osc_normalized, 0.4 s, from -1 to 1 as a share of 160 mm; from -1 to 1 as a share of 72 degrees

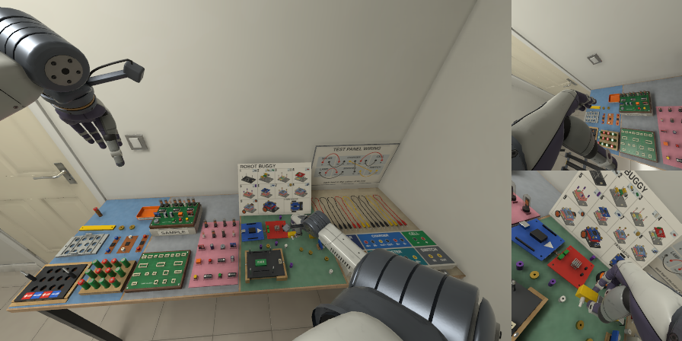R 395 -491 99, 0 0 -100, 88 -47 1, 6, tips 15 31 124, 15 60 126, 7 44 67, -10 40 59, -21 39 53. L 613 -8 589, 0 0 -100, -100 0 0, 96, tips 15 12 123, 21 -106 124, 4 -106 125, -13 -107 122, -28 -104 102. Base. Camera 120 -54 787, 65 -50 -57, -61 -80 0

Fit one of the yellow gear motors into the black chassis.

[-0.064, 0.590, 0.114, 0.002, 0.004, -0.029, 1.00, 0.006, -0.002, 0.000, 0.000, 0.000, 0.000, 0.000, 0.000, -0.008, 0.000, 0.000, 0.000, -0.003, 0.006, -0.006, 0.000, 0.000, 0.000, 0.000, 0.000, 0.000, -1.00, 0.000, 0.000, 0.000, 0.000, 0.000, 0.000, 0.000, 0.000, 0.000, 0.000, 0.000, 0.000, 0.000, 0.000, 0.000, 0.000, 0.000, 0.000]
